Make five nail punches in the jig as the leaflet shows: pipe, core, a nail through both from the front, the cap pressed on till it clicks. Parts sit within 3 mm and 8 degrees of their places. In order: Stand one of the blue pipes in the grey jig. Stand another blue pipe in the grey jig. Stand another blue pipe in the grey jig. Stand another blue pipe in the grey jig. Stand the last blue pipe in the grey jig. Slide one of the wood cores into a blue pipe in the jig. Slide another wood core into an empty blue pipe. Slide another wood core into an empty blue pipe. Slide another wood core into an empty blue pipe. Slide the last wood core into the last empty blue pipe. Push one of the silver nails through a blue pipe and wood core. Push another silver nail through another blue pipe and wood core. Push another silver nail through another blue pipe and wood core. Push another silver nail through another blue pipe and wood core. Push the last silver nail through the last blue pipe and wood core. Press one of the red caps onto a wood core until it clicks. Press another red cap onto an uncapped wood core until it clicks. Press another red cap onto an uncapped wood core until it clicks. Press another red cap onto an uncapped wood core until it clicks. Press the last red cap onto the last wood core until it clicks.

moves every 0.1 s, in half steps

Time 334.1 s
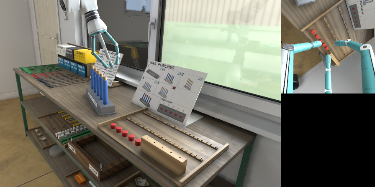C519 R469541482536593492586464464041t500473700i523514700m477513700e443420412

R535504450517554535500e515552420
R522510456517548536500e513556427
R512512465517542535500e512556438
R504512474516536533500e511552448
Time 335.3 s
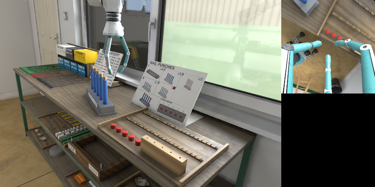C519 R472545473500600500568500427041t500473700i523514700m477513700e445434392

hold
hold
R497498503
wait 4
R496518499
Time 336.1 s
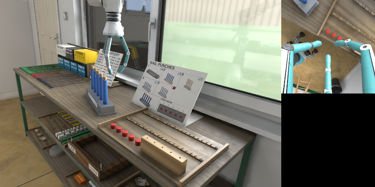C519 R472545473500600500568500427041t500473700i523514700m477513700e445434392

R496542499
R496572501
R498594501
R498610501e528542544
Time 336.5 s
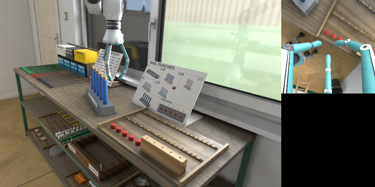C519 R472555473500600500568500427041t500473700i523514700m477513700e447436396

R498620499
R498624501
R498626499
R498626499
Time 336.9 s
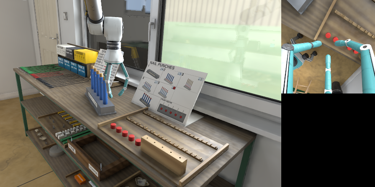C519 R472575473499600500568500427041t500473700i523514700m477513700e452443405

R496626499e524556572
R498618499e521560569
R498606501e517560564
R498584499
